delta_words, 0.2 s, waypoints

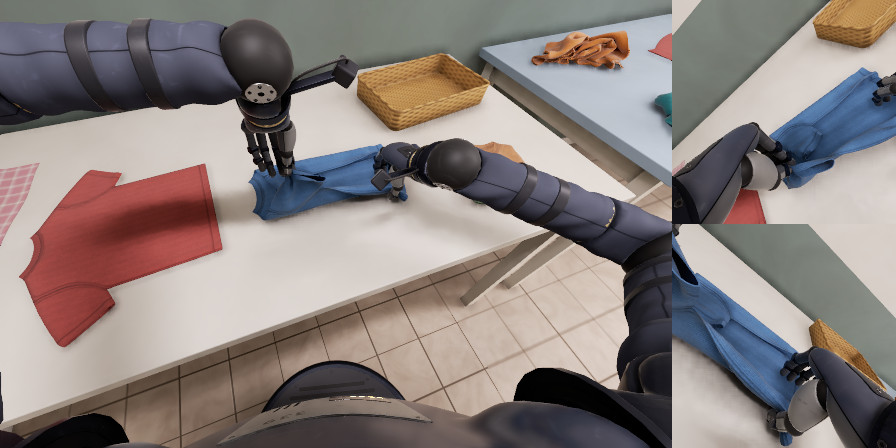R 111 440 424, -6 98 19, -31 -20 93, 51, tips 15 14 124, 21 81 126, 4 79 126, -13 79 122, -28 80 109. L -88 340 361, 5 98 -17, 31 -17 -94, 0, tips 14 -46 123, 23 -51 126, 5 -46 124, -13 -48 122, -28 -50 110. Base. Head -5 55. Camera 464, 0 82 57, 100 0 0

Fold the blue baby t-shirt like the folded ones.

R right 1 down 1 near 2 tipaway 0 close 7t500504500i500496500m500495500r500495500l500495500 Lt505470483i495521490m499507496r500500500l500500500 B500500500 E500500
